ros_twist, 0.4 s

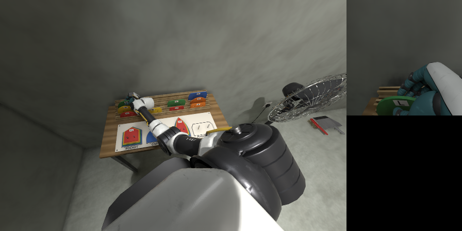R 699 -113 102, 47 68 -57, 84 -53 6, 18, tips 15 30 124, 21 63 125, 4 63 125, -12 64 122, -27 65 109. Base. Head -37 55. Camera 52 -46 727, 46 -35 -82, -60 -80 0

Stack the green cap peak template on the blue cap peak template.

twist: {linear: {x: 0.000, y: 0.000, z: 0.000}, angular: {x: 0.00, y: 0.00, z: 0.00}}
gripper: {position: 0.004}
thumb: {thumb_x: -0.002, thumb_y: 0.010, thumb_z: 0.000}
index: {index_x: 0.000, index_y: -0.016, index_z: 0.000}
middle: {middle_x: 0.000, middle_y: -0.016, middle_z: 0.000}
ring: {ring_x: 0.000, ring_y: -0.020, ring_z: -0.001}
little: {little_x: 0.000, little_y: -0.019, little_z: 0.000}
cmd_vel: {linear: {x: 0.000, y: 0.000}, angular: {z: 0.000}}
head: {pan: 0.00, tilt: 0.00}
